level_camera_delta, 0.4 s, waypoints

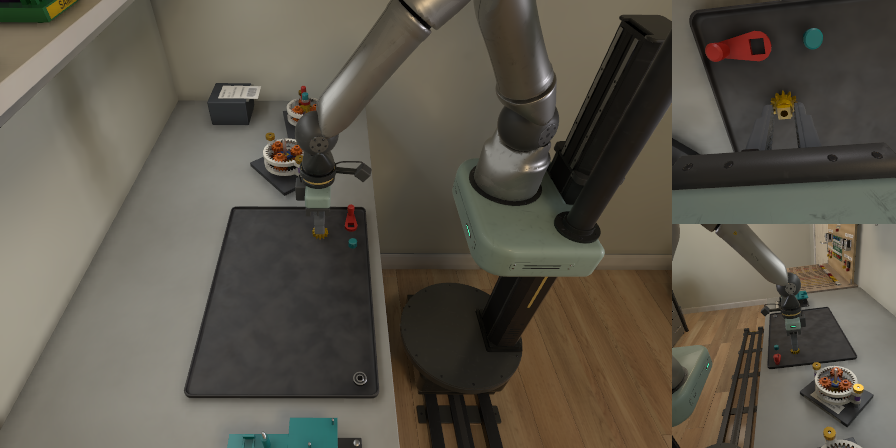R -31 625 628, 0 100 0, 0 0 -100, 22. Base. Camera 662, 0 71 71, 100 -1 0

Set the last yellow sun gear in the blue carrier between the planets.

R500500500500500500478 B500500500
